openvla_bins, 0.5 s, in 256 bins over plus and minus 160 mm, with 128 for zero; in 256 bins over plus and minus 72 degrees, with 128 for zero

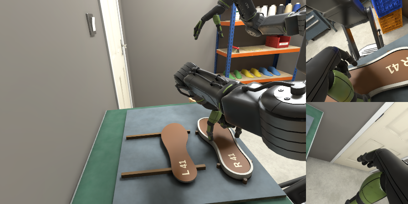R 272 -320 869, 8 90 42, -96 -5 29, 96, tips 15 -12 123, 21 106 124, 4 106 125, -13 107 122, -28 104 102. L 223 105 557, 9 95 30, -99 11 -6, 46, tips 15 -5 125, 15 -89 126, 6 -43 73, -10 -40 65, -22 -40 57. Base. Camera 394, -8 -90 -42

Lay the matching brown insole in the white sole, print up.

128 128 128 128 128 128 255 128 128 128 128 128 128 128 128 128 128 128 128 128 128 128 127 93 110 128 128 128 190 128 142 126 128 115 126 128 128 128 128 128 128 129 129 130 128 128 128
